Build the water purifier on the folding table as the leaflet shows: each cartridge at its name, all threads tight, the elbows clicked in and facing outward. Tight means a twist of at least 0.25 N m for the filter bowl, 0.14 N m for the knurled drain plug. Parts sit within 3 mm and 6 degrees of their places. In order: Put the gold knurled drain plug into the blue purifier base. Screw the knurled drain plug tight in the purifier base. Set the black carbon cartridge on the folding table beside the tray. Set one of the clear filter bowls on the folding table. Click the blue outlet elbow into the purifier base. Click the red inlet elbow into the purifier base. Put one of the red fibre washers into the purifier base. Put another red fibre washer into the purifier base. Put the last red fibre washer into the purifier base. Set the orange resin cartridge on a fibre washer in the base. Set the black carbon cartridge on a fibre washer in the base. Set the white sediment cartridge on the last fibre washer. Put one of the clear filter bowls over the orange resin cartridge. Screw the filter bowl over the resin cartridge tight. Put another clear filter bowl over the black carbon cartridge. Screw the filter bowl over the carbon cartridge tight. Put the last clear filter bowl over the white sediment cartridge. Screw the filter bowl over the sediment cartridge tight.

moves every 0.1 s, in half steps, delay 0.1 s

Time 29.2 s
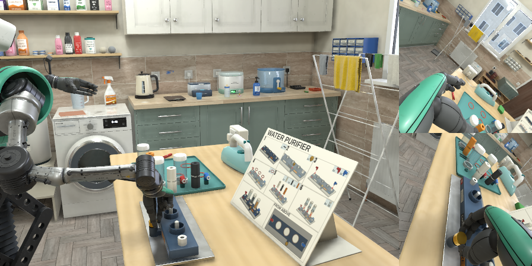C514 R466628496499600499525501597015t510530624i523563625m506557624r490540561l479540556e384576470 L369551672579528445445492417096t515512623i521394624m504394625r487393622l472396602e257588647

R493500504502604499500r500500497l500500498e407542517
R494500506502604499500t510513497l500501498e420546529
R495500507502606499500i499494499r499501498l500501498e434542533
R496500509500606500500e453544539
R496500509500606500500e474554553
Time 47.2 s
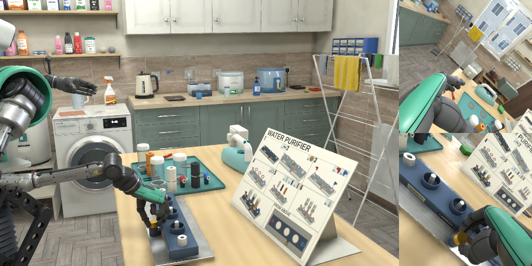C514 R465629495500600500593500536015t511531624i525563625m506559624r490542556l478542551e361584473 L369551672579528445445492417096t515512623i521394624m504394625r487393622l472396602e257588647

R501502511500552500500
R501500511501552502500t512533485i496483494
R503500510503552501500
R503502510502552499500
R503500510500554500500
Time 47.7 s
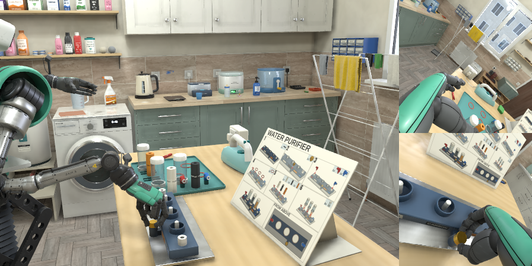C514 R464629495500600500599500489015t513531624i523563625m506559624r490543556l478542551e359591479 L369551672579528445445492417096t515512623i521394624m504394625r487393622l472396602e257588647

R506500511500554500500
R506500511500552500500e524528533
R506500508502552499500e530526531
R506500508502552499500e534526534
R508500507500552500500e538524537
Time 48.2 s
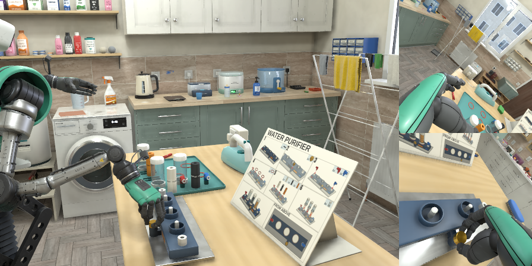C514 R464629495500600500583500444015t514531624i523564626m506558624r490543556l478542551e363599488 L369551672579528445445492417096t515512623i521394624m504394625r487393622l472396602e257588647

R508500507500552500500e542520537
R510500506500552500500i497482493m499490495
R509498504502554499500
R509498504502554499500
R508498502500554500500t514533485i498482493
